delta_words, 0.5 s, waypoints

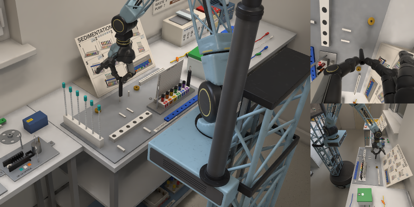R -96 1024 1532, -5 100 3, -86 -5 51, 11, tips 0 -19 175, 30 108 170, 0 16 177, -30 104 172. Camera 1952, 4 60 80, 100 -6 0

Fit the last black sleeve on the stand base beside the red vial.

R right 83 up 58 near 26 tipaway 0 close 11t500511496i500490505m500484493r500492504
